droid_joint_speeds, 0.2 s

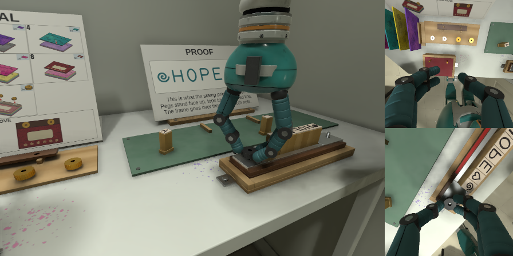R joints 126 78 -117 130 -88 60 34, 384 -227 850, -1 0 -100, -79 -61 1, 16, tips 0 -17 145, 12 16 146, -12 16 146. L joints 116 64 -62 109 -70 103 -15, 436 137 1057, 0 0 -100, 0 -100 0, 34, tips 0 26 145, 12 -25 146, -12 -25 146. Torso joints 420. Base. Camera 185 -39 989, 84 -39 -38, -42 -91 0

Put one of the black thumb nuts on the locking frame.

[-0.08, -0.04, 0.02, -0.05, 0.00, -0.02, 1.96, 0.99, 0.000, 0.000, 0.000, 0.000, 0.000, 0.000, 0.000, 0.000, 0.000, -0.06, -0.01, -0.03, 0.00, -0.03, -0.04, -0.02, 0.73, 0.000, 0.000, 0.000, 0.000, 0.000, 0.000, 0.000, 0.000, 0.000, 0.014, 0.000, 0.000, 0.00]
